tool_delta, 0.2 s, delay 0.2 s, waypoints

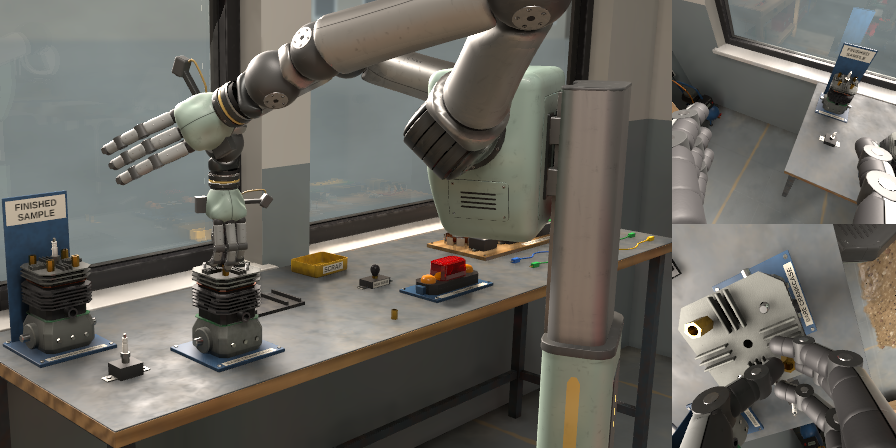R -211 459 1720, 0 100 1, 43 1 -90, 7, tips 0 -9 143, 23 -2 141, 0 16 148, -23 -3 141. L -262 192 1303, -78 50 38, 44 0 90, 126, tips 0 76 145, 23 -74 147, 0 -74 147, -23 -74 147. Base. Camera 661, 0 22 98, 100 -1 0

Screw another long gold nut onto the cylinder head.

R501499501500500525493t500517491m500475489r500500500 L500500500 B500499500
